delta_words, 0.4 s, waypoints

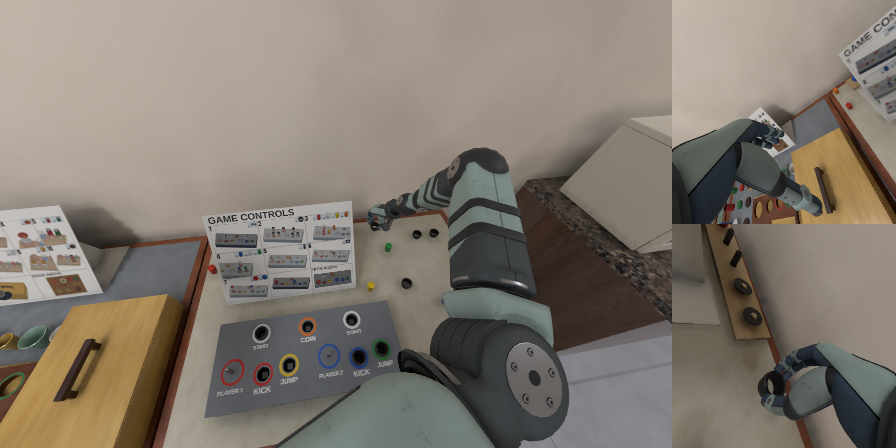R 153 658 563, 0 100 0, -61 0 79, 28, tips 13 18 104, 20 59 105, 5 59 105, -8 34 49. L -476 323 92, -1 100 0, 50 1 -87, 81, tips 13 10 103, 18 -89 104, 3 -89 105, -11 -90 102. Base. Head -30 49. Camera 1519, 0 76 65, 100 0 0

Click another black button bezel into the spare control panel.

R left 4 up 31 near 94 ccw 15 close 14t502519495i498491498m500492498r500501498 L near 1 tipaway 0 B500500500
